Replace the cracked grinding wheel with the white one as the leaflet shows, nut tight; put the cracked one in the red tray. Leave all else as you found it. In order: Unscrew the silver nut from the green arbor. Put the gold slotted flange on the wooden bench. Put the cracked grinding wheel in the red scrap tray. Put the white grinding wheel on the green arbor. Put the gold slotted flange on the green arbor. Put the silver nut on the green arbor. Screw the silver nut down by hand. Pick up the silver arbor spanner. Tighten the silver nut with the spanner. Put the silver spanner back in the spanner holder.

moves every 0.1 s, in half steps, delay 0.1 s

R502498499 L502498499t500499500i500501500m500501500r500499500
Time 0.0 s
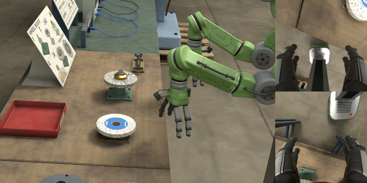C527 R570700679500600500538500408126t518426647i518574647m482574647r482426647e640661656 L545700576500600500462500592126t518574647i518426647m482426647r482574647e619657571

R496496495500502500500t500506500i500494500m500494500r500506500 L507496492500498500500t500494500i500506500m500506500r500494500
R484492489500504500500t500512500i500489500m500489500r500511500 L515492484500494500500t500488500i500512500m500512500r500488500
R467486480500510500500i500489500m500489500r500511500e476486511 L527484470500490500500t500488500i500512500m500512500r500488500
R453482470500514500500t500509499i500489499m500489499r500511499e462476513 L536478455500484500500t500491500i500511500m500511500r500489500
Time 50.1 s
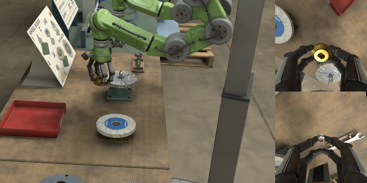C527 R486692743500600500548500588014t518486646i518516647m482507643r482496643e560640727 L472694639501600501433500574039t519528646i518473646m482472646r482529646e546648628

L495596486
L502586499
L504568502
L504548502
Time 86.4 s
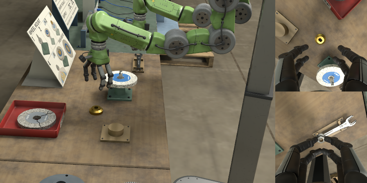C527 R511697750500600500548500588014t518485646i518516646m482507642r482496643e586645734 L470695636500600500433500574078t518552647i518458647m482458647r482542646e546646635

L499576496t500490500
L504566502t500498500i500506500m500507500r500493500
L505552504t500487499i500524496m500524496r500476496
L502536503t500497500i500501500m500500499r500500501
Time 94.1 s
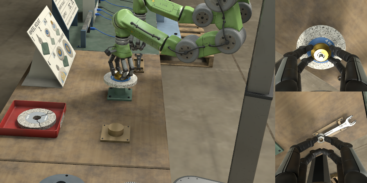C527 R511697750500600500548500588014t519485646i518516646m482507642r482496643e586645734 L492701676500600500434500575041t519529646i518471646m482471646r482529646e561654644

Lt500502500i500498500m500498500r500502500
Lt500502500i500498500m500498500r500502500
Lt500506500i500495500m500494500r500506500
Lt500508500i500492500m500491500r500508500
hold
Lm500496500
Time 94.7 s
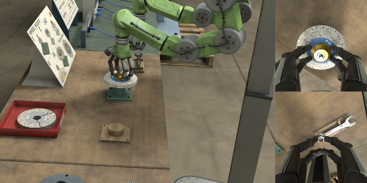C527 R511697750500600500548500588014t519485646i518516646m482507642r482496643e586645734 L492701675500600500434500575053t519535646i518466646m482465646r482535646e561654644

hold
hold
L502494499
L502476499
L499456496
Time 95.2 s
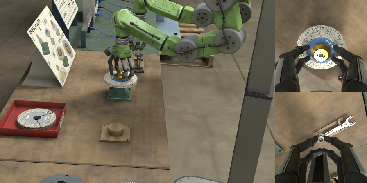C527 R511697750500600500548500588014t519485646i518516646m482507642r482496643e586645734 L492700675500600500434500575061t519539646i518461646m482461646r482539646e561654644

L485446476
L468450454
L451468434
R501498494 L440490420
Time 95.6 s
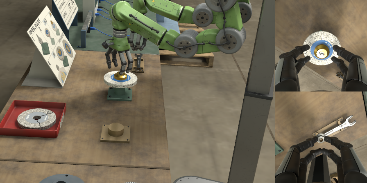C527 R511697750500600500548500588014t519485646i518516646m482507642r482496643e586645734 L489690670500600501434500575061t519539646i518461646m482461646r482539646e558648643

R496496478500494500500 L437498412
R493494458500488500500 L443500408
R490490433500482500500 L454500405
R487488412500478500500 L463498400
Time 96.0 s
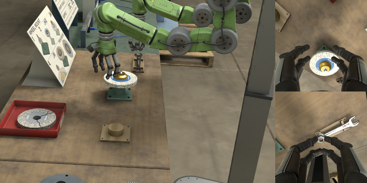C527 R510696746500600500544500590014t519485646i518516646m482507642r482496643e585645733 L475689652501600501434500575061t519539646i518461646m482461646r482539646e549645639

R484486405500476500500 L473498398
R484486405500474500500 L482498396
R484488405498474501500 L488498394
R485488406498474501500 L490498397
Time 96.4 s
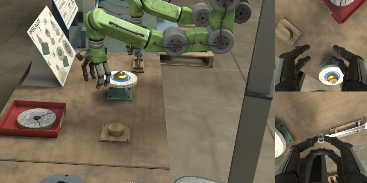C527 R506694726500600501527499596014t519485646i518516646m482507642r482496643e582643727 L468689629501600501434500575061t519539646i518461646m482461646r482539646e543642632

R483486408498474501500 L495500414
R483486408498474501500 L497498432
R483486408498476501500 L500498453
R486486408498476501500 L500496470
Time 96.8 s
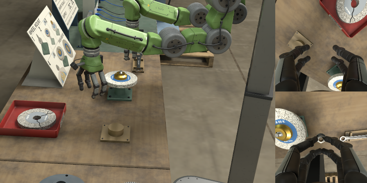C527 R502691705500600501507499600014t519485646i518516646m482507642r482496643e577641720 L466689610501600501434500575061t519539646i518461646m482461646r482539646e541641625

R486486408498474501500 L503498488
R486488411497476500500
R489490428497480500500
R492496449498484501500
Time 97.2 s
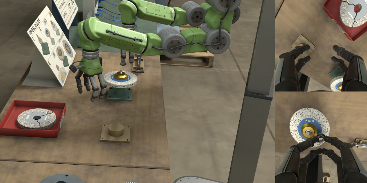C527 R498689684501600501488499599014t519485646i518516646m482507642r482496643e569637711 L466689606500600501434500575061t519539646i518461646m482461646r482539646e540640623

R497508472
R500514490498498501500
R502508499
hold
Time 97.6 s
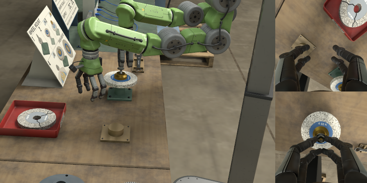C527 R496691676501600501481500598014t519485646i518516646m482507642r482496643e566637707 L466689606500600500434500575061t519539646i518461646m482461646r482539646e540641623

hold
hold
hold
hold
hold
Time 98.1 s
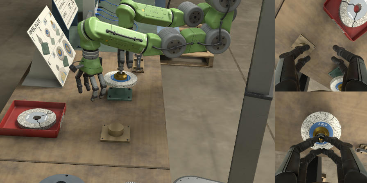C527 R496691676500600500481500598014t519485646i518516646m482507642r482496643e566637707 L466689606500600500434500575061t519539646i518461646m482461646r482539646e540641623

R504496505
hold
R504498502
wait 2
R503500500
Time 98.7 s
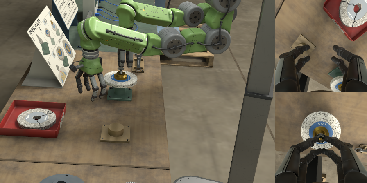C527 R497691677500600500481500598014t519485646i518516646m482507642r482496643e567637708 L466689606500600500434500575061t519539646i518461646m482461646r482539646e540640623

R503504500
R503506500
R503508500
R503508500
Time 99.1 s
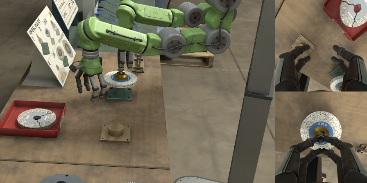C527 R496692676501600500481500598014t519485646i518516646m482507642r482496643e567638708 L466689606500600500434500575061t519539646i518461646m482461646r482539646e540640623

R504508502
R504504502
R503502500
hold
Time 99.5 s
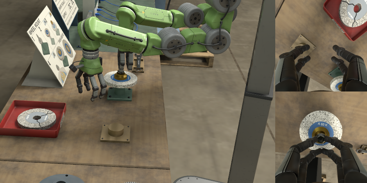C527 R497694676500600500481500598014t519485647i518516646m482507642r482496643e567639708 L466689606500600500434500575061t519539646i518461646m482461646r482539646e540640623

Ri501476488
hold
R502500499498510501500
R502500496498528501500
R504500492500554500500
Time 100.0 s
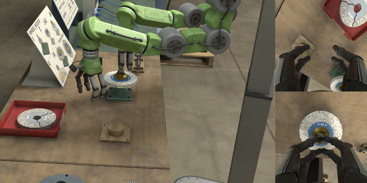C527 R497694676500600500487500599014t518485647i518515646m482507642r482496643e567639708 L466689606500600500434500575061t519539646i518461646m482461646r482539646e540641623

R500500487500584500500
R498500484500602500500
R496500485498608501500
R492500486498610501500
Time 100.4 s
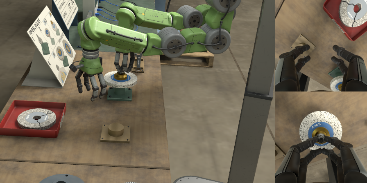C527 R496694673500600501550499587014t518486646i518516646m482507642r482496643e566641706 L466689606500600500434500575061t519539646i518461646m482461646r482539646e540640623

R489500488498610501500
R487498492498608501500
R486498495498608501500
R486498498498608501500
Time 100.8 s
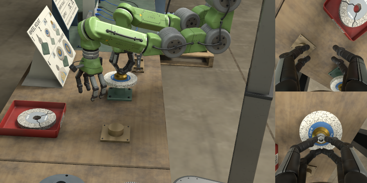C527 R493694671500600501597500523014t519486646i518516646m482507642r482496643e562643704 L466689606500600500434500575061t519539646i518461646m482461646r482539646e540641623

R484498502498608501500
R485498506498610501500
R487498510501610502500
R488498511501608502500
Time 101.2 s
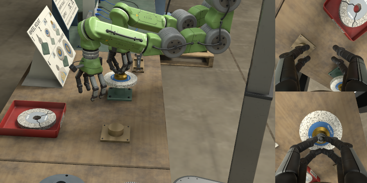C527 R490694672500600500582500443014t519485646i518516646m482507642r482496643e559645703 L466689606500600500434500575061t519539646i518461646m482461646r482539646e540641623

R492498513501608502500
R495498516500608500500
R498498517498608501500
R500498517501608502500
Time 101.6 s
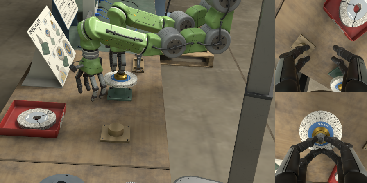C527 R488694675501600500515500401014t519485647i518515646m482507642r482496643e557647704 L466689606500600500434500575061t519539646i518461646m482461646r482539646e540641623

R506498518501608502500
R509498516500608500500
R511500514500610500500
R514498512500608500500
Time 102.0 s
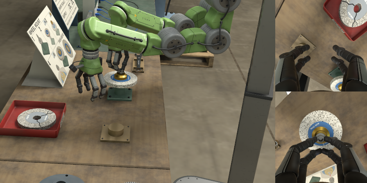C527 R489694678500600500438500422014t518484647i518514646m482507642r482496643e558651706 L466689606500600500434500575061t519539646i518461646m482461646r482539646e540641623

R517498510500608500500
R519498506500608500500
R520498503500608500500
R517498500500584500500
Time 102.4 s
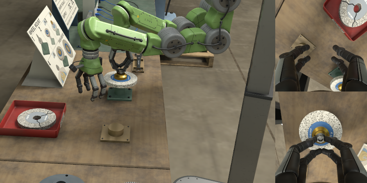C527 R492694680500600500400500492014t518484647i518514646m482507642r482496643e560655707 L466689606500600500434500575061t519539646i518461646m482461646r482539646e540640623

R509498498500540500500
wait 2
Rt500512495i501483492m500491496r500510495
Rt500504499i500494498m500497499r500503499
R502498499499496498500t500499500i500501500m500501500r500499500
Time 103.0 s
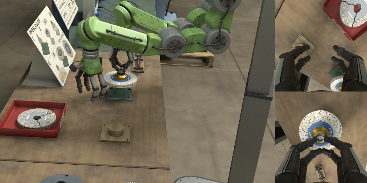C527 R493694680500600500402500520014t518484647i518514646m482507643r482496643e561656707 L466689606500600500434500575061t519539646i518461646m482461646r482539646e540640623

R502498499500492500500t500499500m500501500r500499500
R498500501500474500500t500498500i500502500m500502500r500498500
R497500502500450500500t500498500i500503500m500502500r500498500
R491498502500422500500t500495500i500506500m500506501r500492501
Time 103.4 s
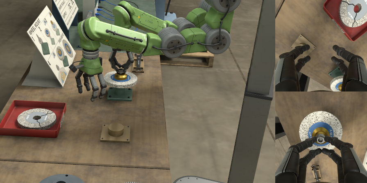C527 R492694680500600500400500506019t518482647i518516646m482509643r482494643e561656707 L466689606500600500434500575061t519539646i518461646m482461646r482539646e540640623

R487498500500398500500t500495499m500509502r500488502
R486498495498390501500m500509503r500488503
R490498493498388501500t500500499m500507502r500491502
R492498489500388500500t500501500m500505501 L503498500
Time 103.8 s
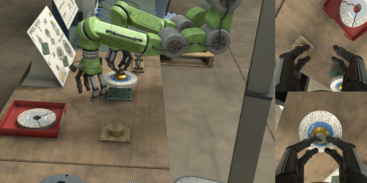C527 R489694679500600500423500436029t518477646i518521646m482518645r482482645e559653707 L466689606500600500434500575061t519539646i518461646m482461646r482539646e540640623

R495498486500388500500i500500501m500503501r500497501
R499498486500388500500
R504498485498386501500
R506498485498388501500
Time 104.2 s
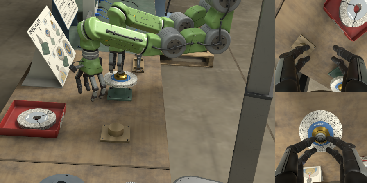C527 R488694675501600500499500400028t518478646i518522647m482522646r482479647e557649705 L466689606500600500434500575061t519539646i518461646m482461646r482539646e540640623

R509498486498388501500
R513498488500388500500
R514498489500388500500
R516498491500388500500
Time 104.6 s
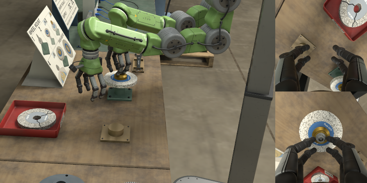C527 R489694672500600500575500434028t518478646i518522647m482522647r482478647e558647704 L466689606500600500434500575061t519539646i518461646m482461646r482539646e540640623

R519498496498388501500
R520498500498388501500
R520498503500388500500
R520498507500386500500
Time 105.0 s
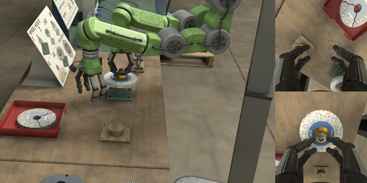C527 R493694671500600500599500513028t518478646i518522647m482522647r482478647e561646704 L466689606500600500434500575061t519539646i518461646m482461646r482539646e540640623

R519498508500388500500
R517498512500388500500
R514498515500388500500
R509500518500388500500
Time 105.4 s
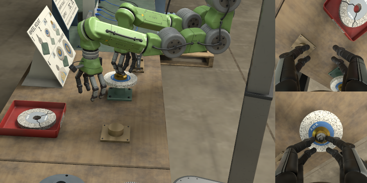C527 R496694673500600500555500584028t518478646i518522647m482522647r482478647e565644705 L466689606500600500434500575061t519539646i518461646m482461646r482539646e540640623

R506500518500388500500
R503500520500386500500
R500498517500396500500
R500498510500436500500
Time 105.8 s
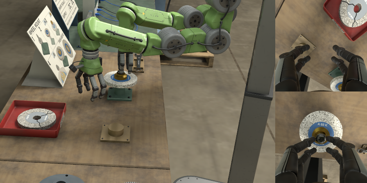C527 R496694677500600500473500596028t518478646i518522647m482522647r482478647e567641708 L466689606500600500434500575061t519539646i518461646m482461646r482539646e540640623

R501498504500478500500
hold
hold
Rt500502500i500496500m500497500r500503500
Rt500508500i500494500m500495500r500505500
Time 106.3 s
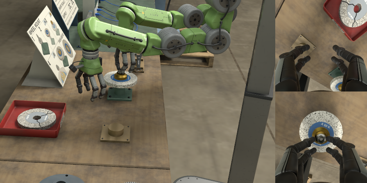C527 R496694677500600500456500590028t518478646i518522647m482522647r482478647e567640708 L466689606500600500434500575061t519539646i518461646m482461646r482539646e540640623

Rt500509500r500505500
R504498502500502500500t500504500i500494500m500495500r500505500
Rt500499500i500499500m500495500r500505500
R503500500500504500500t500503499i500494498m500496499r500504499
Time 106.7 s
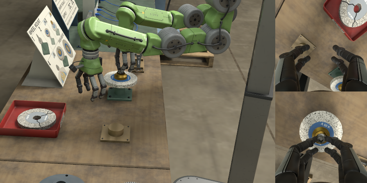C527 R496694677500600500457500590017t518484647i518517647m482516647r482484647e567640708 L466689606500600500434500575061t519539646i518461646m482461646r482539646e540640623

R504500499500512500500t500510496i500486494m500489495r500511495
R505498496500524500500t500516494i500478490m500482491r500518491
R505500494500544500500t500517493i500476489m500482491r500518491
R506500491500564500500i500475489
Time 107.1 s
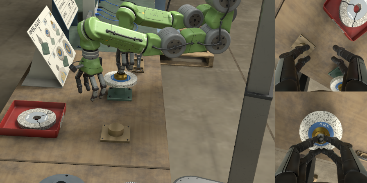C527 R496694677500600500470500595015t518485646i518516647m482506642r482494642e567640708 L466689606500600500434500575061t519539646i518461646m482461646r482539646e540640623

R503500488500586500500e496492495 Le497502500
R502500486498602501500e494492492
R499500486498608501500e491506492 Le498494501
R495500486498610501500
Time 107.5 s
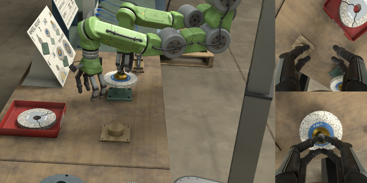C527 R496694674500600501537500593014t518486646i518516647m482506642r482494642e566640706 L466689606500600500434500575061t519539646i518461646m482461646r482539646e540641623

R490500487498610501500
R490500490500610500500
R487500492498610501500
R486500495498610501500
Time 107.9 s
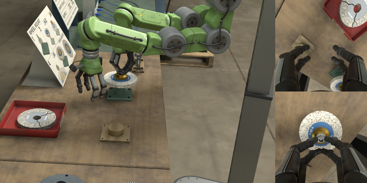C527 R494694672500600501594499535014t518486646i518516647m482506642r482494642e563642704 L466689606500600500434500575061t519539646i518461646m482461646r482539646e540640623

R484500499498610501500
R485498504500608503500
R486498505500608503500
R487500510500610503500
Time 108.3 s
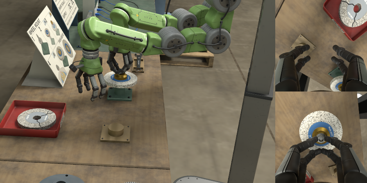C527 R490694672501600500589500455014t518486646i518516647m482506642r482494642e559644703 L466689606500600500434500575061t519539646i518461646m482461646r482539646e540640623

R490498513500610503500
R492500513501610502500
R495500516500610500500
R498498517501610502500
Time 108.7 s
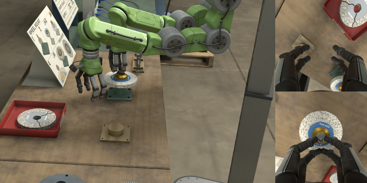C527 R488694674501600500526500403014t518485647i518515647m482506642r482494642e557646704 L466689606500600500434500575061t519539646i518461646m482461646r482539646e540640623

R500498517501610502500
R506498518501610502500
R509498516501608502500
R511500514501610502500
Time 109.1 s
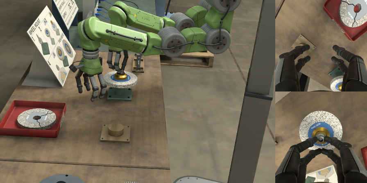C527 R489694678500600500446500416014t518485647i518515647m482506642r482494642e558650706 L466689606500600500434500575061t519539646i518461646m482461646r482539646e540640623

R514500512500610500500
R517500510500610500500
R519500506500610500500
R518500501500602500500
